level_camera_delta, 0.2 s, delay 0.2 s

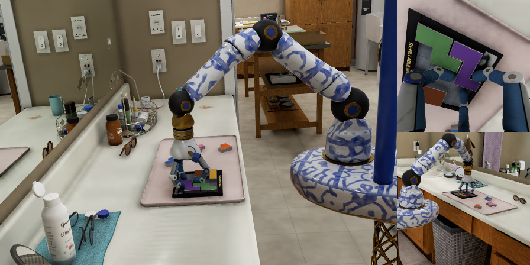R -76 575 1194, -1 100 -3, -99 -1 13, 36, tips 0 -26 133, 22 13 133, -22 13 132. Base. Camera 591, -2 33 94, 100 7 0

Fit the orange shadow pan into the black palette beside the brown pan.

R501491502500501502499t500500500i500500500m499500500
